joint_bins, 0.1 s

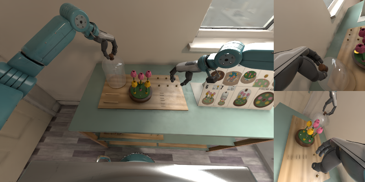R joints 118 56 -125 111 94 -33 1, 494 -202 162, 0 0 -100, 64 77 0, 32, tips 15 23 124, 24 70 126, 7 71 125. L joints 78 31 -55 83 61 -75 12, 622 154 229, 0 0 -100, -87 50 0, 30, tips 16 -23 124, 23 -67 125, 6 -70 125. Torso joints 302. Base. Camera 144 2 549, 59 1 -80, 2 -100 0

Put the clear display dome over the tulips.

128 128 128 128 128 128 128 87 128 128 128 128 128 128 128 128 128 128 128 128 128 128 128 128 64 128 128 128 128 130 128 128 129 128 128 128 128 128
